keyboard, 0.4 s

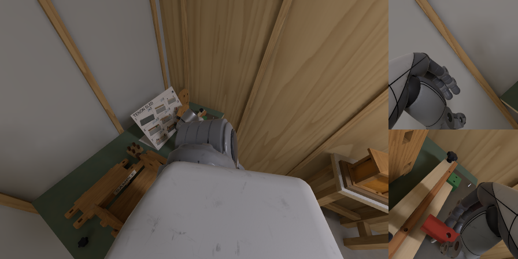R 19 675 651, 2 100 -2, 48 1 88, 23, tips 15 27 135, 26 67 135, 6 66 135, -12 47 60. L -649 388 -99, -29 91 28, 66 41 -63, 32, tips 15 -27 134, 25 -75 135, 7 -74 135, -11 -75 131. Base. Head -81 46. Camera 1590, 0 72 70, 100 0 0

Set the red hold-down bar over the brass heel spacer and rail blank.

R> w2 x15
